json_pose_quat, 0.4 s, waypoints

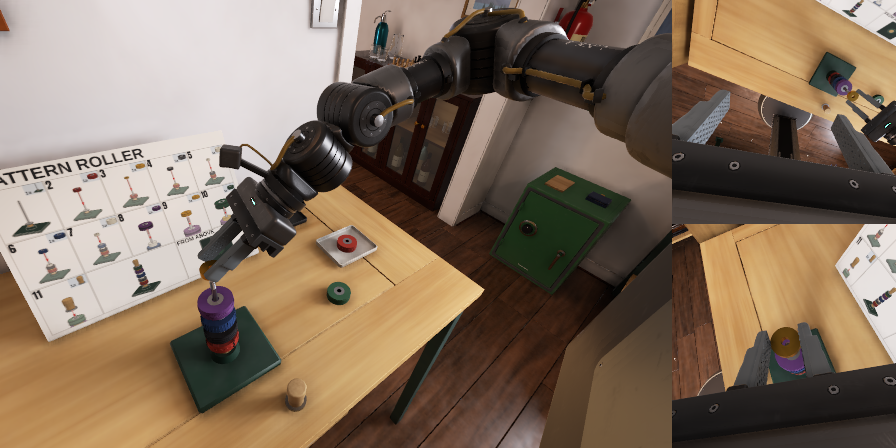R 518 -70 240, 26 70 -67, 94 -34 0, 30. L 571 158 513, 0 0 -100, 0 -100 0, 110. Camera 205 89 582, 45 -64 -62, -76 -64 11
{"right": {"position": [0.518, -0.070, 0.240], "rotation": [0.234, -0.748, -0.523, -0.335], "gripper": 0.030}, "left": {"position": [0.571, 0.158, 0.513], "rotation": [0.000, 1.000, 0.000, -0.001], "gripper": 0.110}}

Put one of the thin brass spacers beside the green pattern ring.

{"right": {"position": [0.489, -0.197, 0.156], "rotation": [0.235, -0.748, -0.523, -0.335], "gripper": 0.000}}
